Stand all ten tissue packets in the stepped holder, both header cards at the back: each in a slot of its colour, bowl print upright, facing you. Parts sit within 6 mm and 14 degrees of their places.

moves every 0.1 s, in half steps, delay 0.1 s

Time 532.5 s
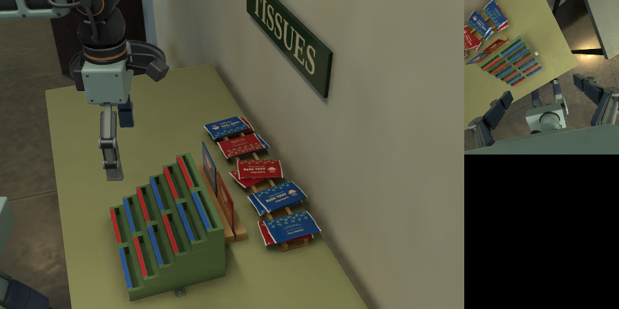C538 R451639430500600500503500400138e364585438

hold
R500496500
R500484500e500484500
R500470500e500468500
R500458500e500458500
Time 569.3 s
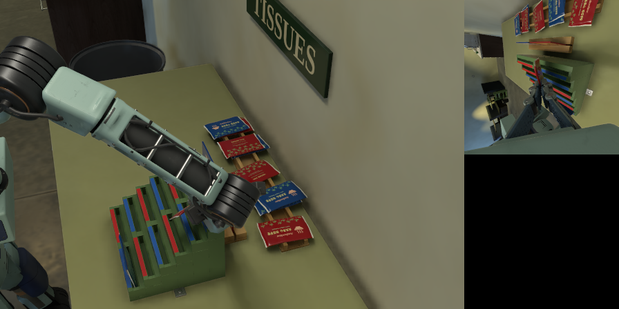C538 R478690451474568569557569454002e423591412

R460508521497474474500
R462506521497474472500
R462506521497474472500
R460508523497474472500
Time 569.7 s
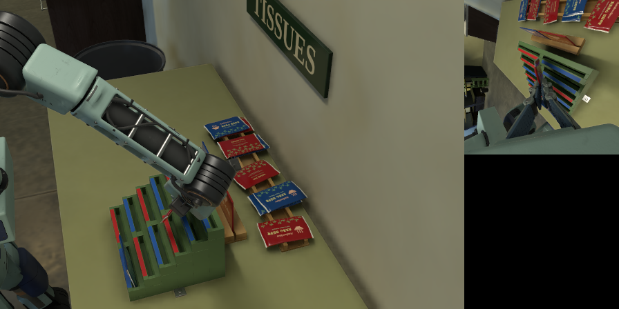C538 R469691456476574562578553466002e416583415

R460508521497474474500
R458506523495474474500
R456508525494474476500
R453508527490472478500
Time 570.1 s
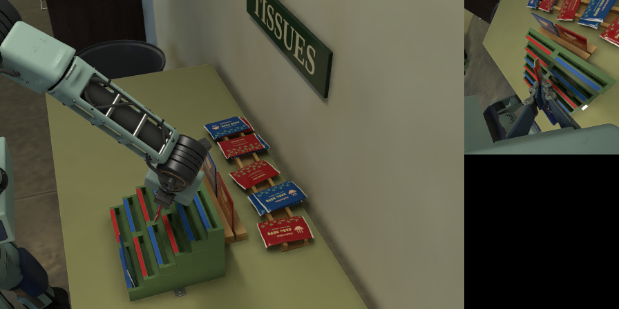C538 R460693461480581556592535482002e409575418

R451508527486472480500
R449510529484472482500
R449510527484472482500
R449510527484472482500
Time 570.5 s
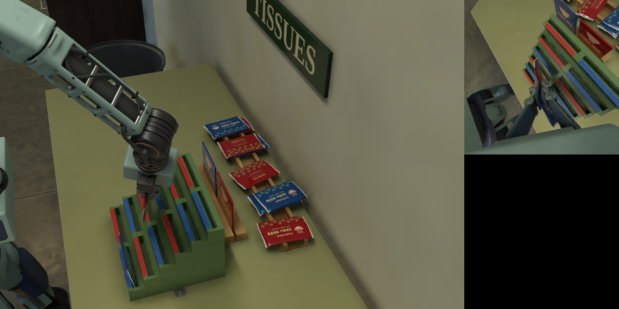C538 R449695467483589542598519499002e401567427

R449514527482472482500
R449520529484472482500
R455532527486474484500
R458542523486476484500
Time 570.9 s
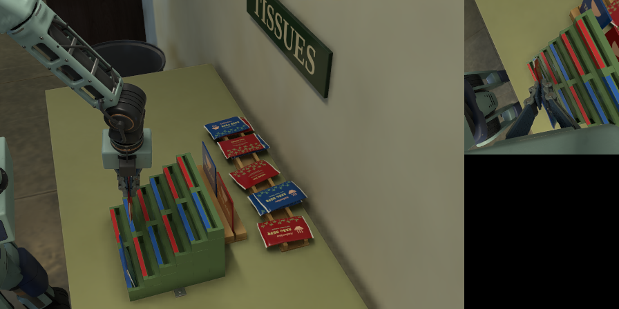C538 R438699473488595528598507519002e395562437

R466546519490482488500
R474542515492486492500
R486532506496492494500
R494520502
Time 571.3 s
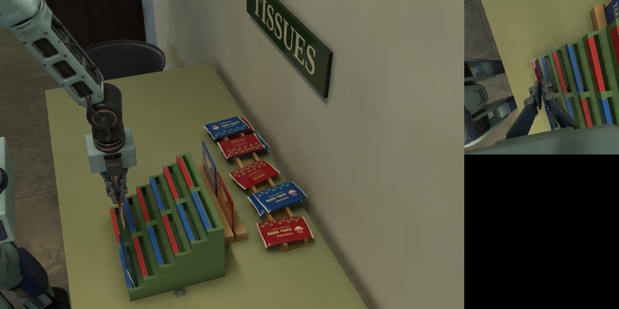C538 R431708477493598519595500531002e400563441

R498510500498500500500
hold
R500500500500500500500
hold
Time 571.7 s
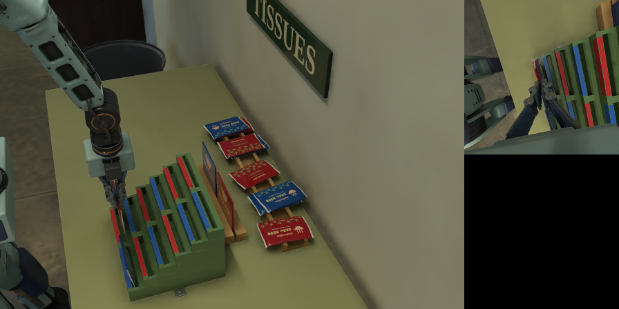C538 R431710477494598518595500531002e401563442

R500500500
hold
hold
hold
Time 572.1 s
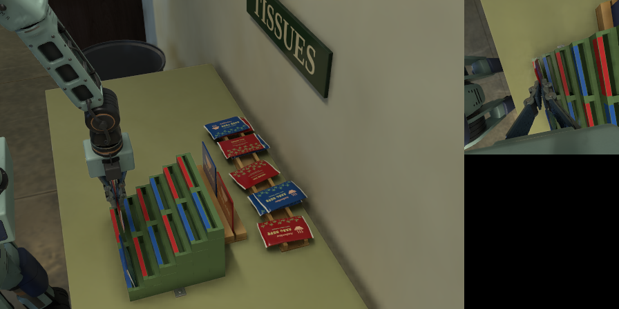C538 R431710477494598518595500531002e401563442

R496506504
R492514508498500500500
R494522506
R498524502
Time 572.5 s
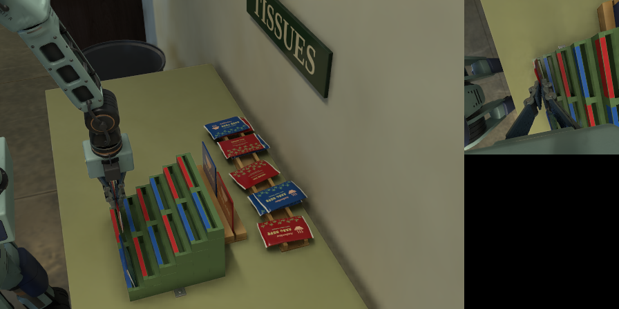C538 R430712478494598518595500531002e404565443

R502520496
R504514492
R506506486
R508502482498500498500
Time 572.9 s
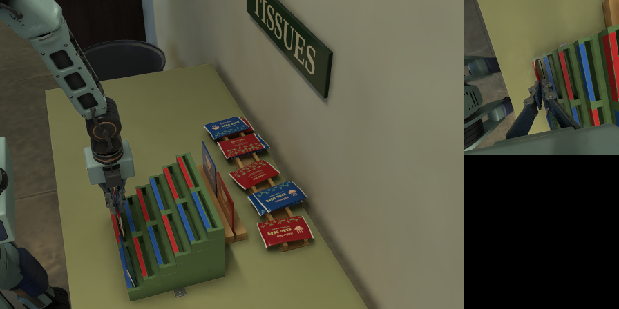C538 R430717477494598518595500531002e407567442

R504504490490500496500
R500508504482500494500
R496512512478500490500
R496516514478500490500e494498596
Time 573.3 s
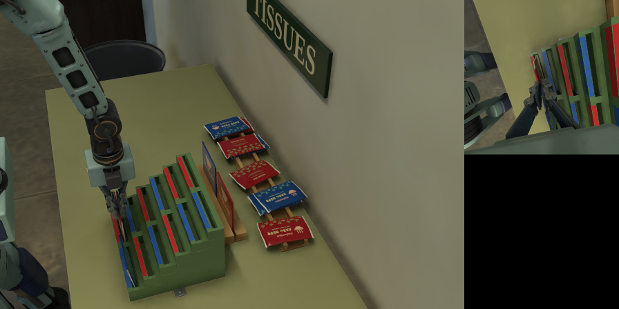C538 R431718476497600509595500531002e407566454

R496518512482502492500e498506586
R498518510488504492500e498508574
R496514508494508492500
R496510506500512492500
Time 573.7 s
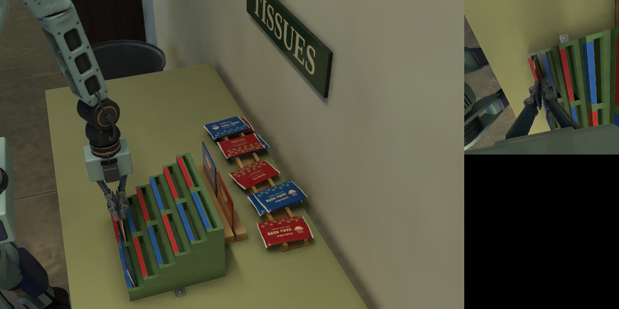C538 R430722478503600497596498529002e406567470

R498506504502510494500
R498502502500506498500
R498500500500504500500
hold
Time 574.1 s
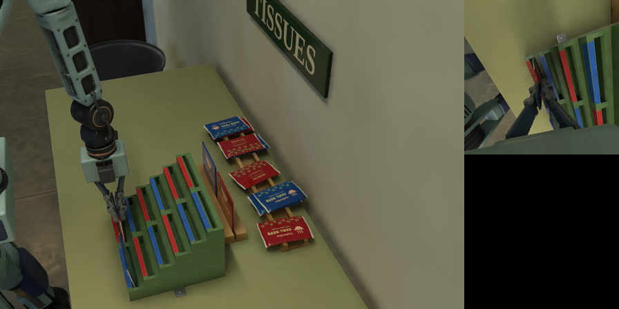C538 R430723479506600497597495523002e406567473

hold
hold
R500500500500500500508
hold
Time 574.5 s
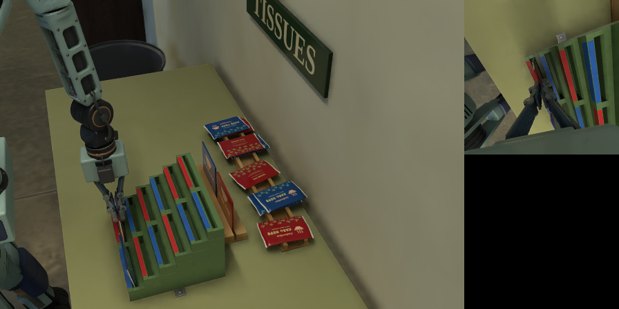C538 R429723479506600497597494523002e406567473

hold
hold
R502496502
R502480500
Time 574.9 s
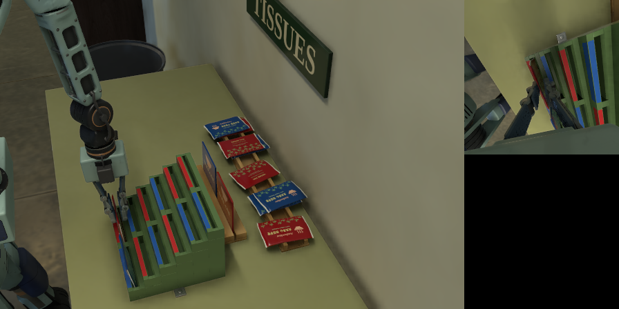C538 R429723479506600497597495523014e405567473

R508458502
R522434504500506500500
R542420511500512500540
R566424517500518500540
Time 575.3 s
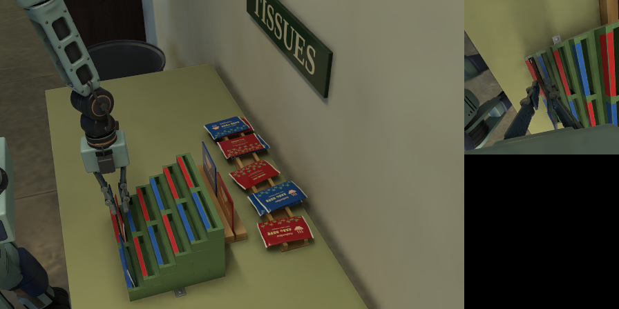C538 R433712480507600497598494520014e395561463

R584436522502522502540
R595448526502526502540
R601456526502528502540
R605470526502528500538
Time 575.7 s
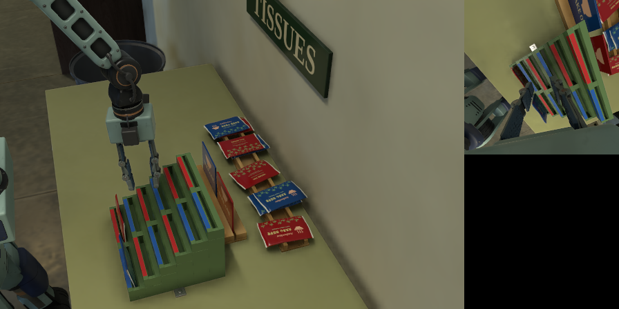C538 R451698485505600497600495502058e397561462

R607484526502528500500
R607492528500530500500
R603494528500532500500
R593498524502536498500
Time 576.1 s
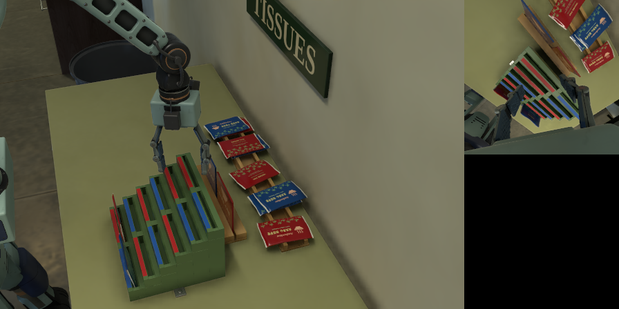C538 R475695491503600497598497480088e412570466

R584502520502538498500
R578512520502538498500
R578524520502538498500
R578540520504536500500
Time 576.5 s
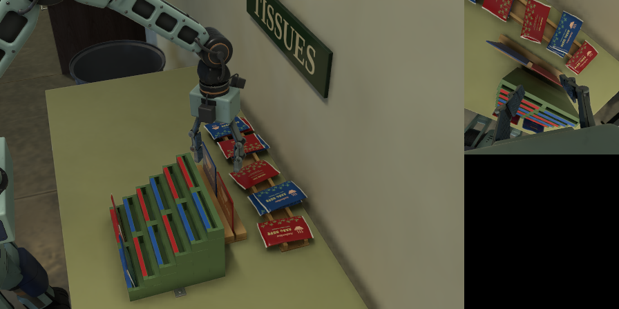C538 R493696496502600497588497452088e424580471

R576550520504536500500
R578556518502538500500
R576556518502538498500
R572554521502536498500
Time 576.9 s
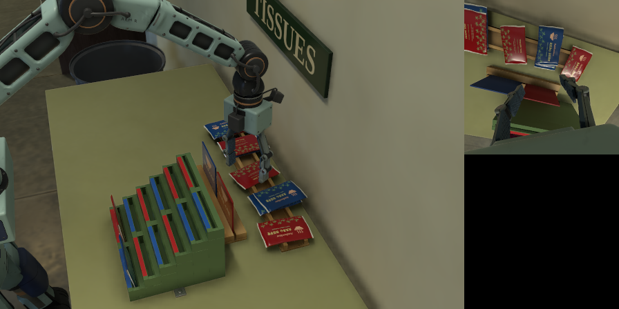C538 R510707500499600499571499429088e438599476

R566550519502532498500
R556544515502526498500
R544536509502520498500
R526528505502512498500
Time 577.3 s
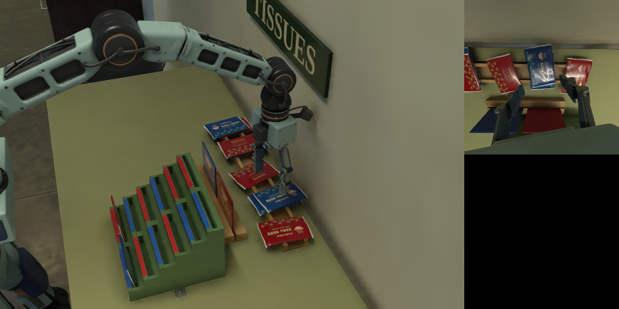C538 R523718503499600500553500415089e446618479

R512520504500506498500
hold
hold
hold
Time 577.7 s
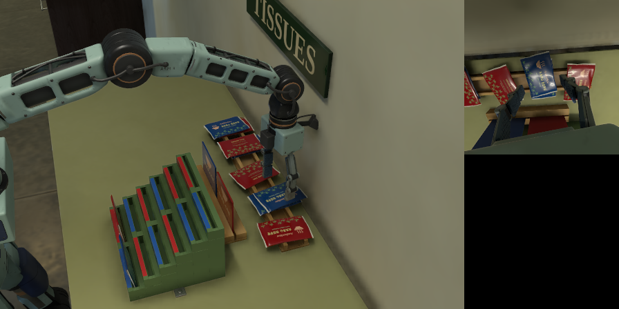C538 R525721504499600500549500413089e446622480

hold
hold
R498514498500502500500
R494526498
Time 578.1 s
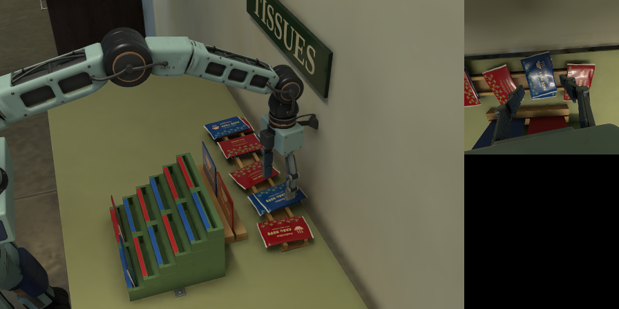C538 R526721504500600500549500413088e446622480

R494532498500502500500
R496530500502502498500
R498526500
R500518500500500500468
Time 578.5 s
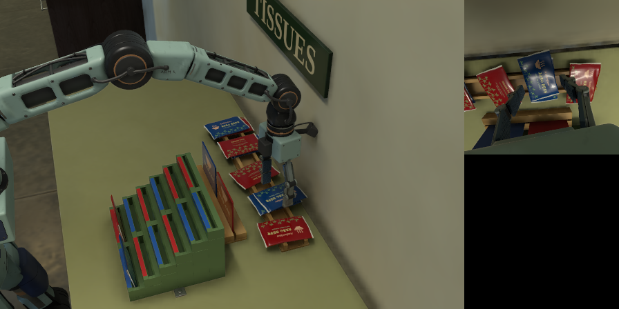C538 R524728504500600500548500412088e447623480

R500510502
R500506500
hold
hold
